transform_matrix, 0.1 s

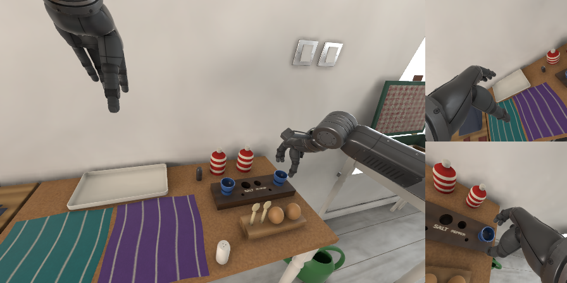R 538 -447 122, 0 0 -100, 97 -25 0, 65, tips 15 7 125, 24 86 126, 7 86 126, -10 40 66, -21 39 59. L 536 24 384, 0 0 -100, -100 0 0, 96, tips 15 12 123, 21 -106 124, 4 -106 125, -13 -107 122, -28 -104 102. Base. Head -19 19. Camera 188 -33 478, 80 -31 -51, -32 -94 7
right matrix: 0.255 0.967 0.005 0.538 0.967 -0.255 -0.002 -0.447 -0.001 0.005 -1.000 0.122; gripper: 0.065; thumb: 0.015 0.007 0.125; index: 0.024 0.086 0.126; middle: 0.007 0.086 0.126; ring: -0.010 0.040 0.066; little: -0.021 0.039 0.059
left matrix: 0.000 -1.000 0.002 0.536 -1.000 0.000 0.003 0.024 -0.003 -0.002 -1.000 0.384; gripper: 0.096; thumb: 0.015 0.012 0.123; index: 0.021 -0.106 0.124; middle: 0.004 -0.106 0.125; ring: -0.013 -0.107 0.122; little: -0.028 -0.104 0.102
base: 0.000 0.000 0.000
head: -0.336 0.340

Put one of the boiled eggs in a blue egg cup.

right matrix: 0.214 0.977 0.003 0.503 0.977 -0.214 -0.001 -0.435 0.000 0.003 -1.000 0.136; thumb: 0.015 0.006 0.125; index: 0.024 0.087 0.126; middle: 0.007 0.087 0.126; little: -0.022 0.039 0.059
left matrix: 0.000 -1.000 0.003 0.535 -1.000 0.000 0.002 0.025 -0.002 -0.003 -1.000 0.384
